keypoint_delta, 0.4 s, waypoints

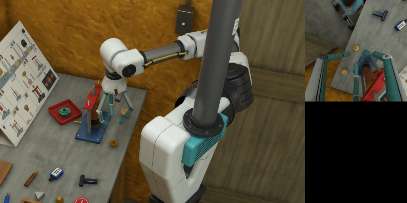R -55 1130 1177, 0 100 0, -96 0 30, 44, tips 0 -28 200, 25 14 199, -24 15 199. Base. Camera 2078, 5 66 75, 100 -8 0

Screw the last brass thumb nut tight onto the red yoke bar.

R503615494501500504499500494i500500500m500499500 B500500500
